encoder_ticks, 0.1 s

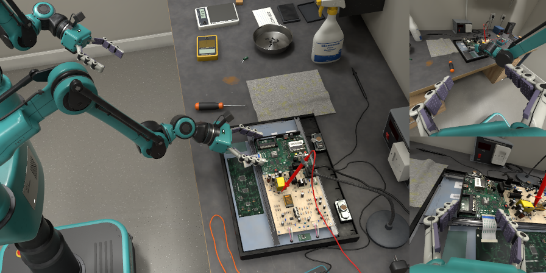R joints -18 70 152 141 -38 45, 810 -27 55, 87 -12 -48, -13 -99 1, 90. L joints 44 15 167 66 82 118, 410 226 265, 73 -55 -41, -42 -83 37, 116. Torso joints 249. Camera 602 -967 1301, 3 63 -77, 99 -14 -8
1844,2844,3779,3657,1621,2557,90,2552,2218,3943,2797,2981,3386,116,249

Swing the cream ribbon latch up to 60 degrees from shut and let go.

1854,2812,3719,3760,1555,2481,85,2552,2217,3941,2796,2980,3386,116,249
